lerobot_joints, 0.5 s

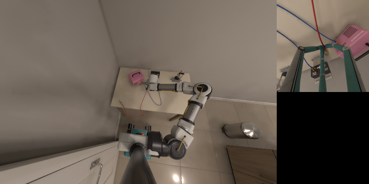R joints 106 31 -121 114 69 -57 53, 622 -50 123, 35 8 -93, 73 60 33, 3, tips 0 -2 198, 12 9 199, -6 1 199. Torso joints 372. Camera 61 0 1075, 43 5 -90, 11 -99 0
{"j1.pos": 105.8, "j2.pos": 31.3, "j3.pos": -121.1, "j4.pos": 114.4, "j5.pos": 68.6, "j6.pos": -57.1, "j7.pos": 52.9, "grip.pos": 1, "thumb_x.pos": 0.0, "thumb_y.pos": -2.3, "thumb_z.pos": 197.9, "index_x.pos": 11.6, "index_y.pos": 8.5, "index_z.pos": 199.1, "middle_x.pos": -6.2, "middle_y.pos": 1.2, "middle_z.pos": 198.9, "t1.pos": 371.6}

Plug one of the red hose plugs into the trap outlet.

{"j1.pos": 101.6, "j2.pos": 20.7, "j3.pos": -114.4, "j4.pos": 77.1, "j5.pos": 101.4, "j6.pos": -70.1, "j7.pos": 21.6, "grip.pos": 18, "thumb_x.pos": 0.0, "thumb_y.pos": 17.1, "thumb_z.pos": 189.2, "index_x.pos": -16.3, "index_y.pos": -9.6, "index_z.pos": 185.5, "middle_x.pos": 22.4, "middle_y.pos": -12.8, "middle_z.pos": 184.4, "t1.pos": 371.5}
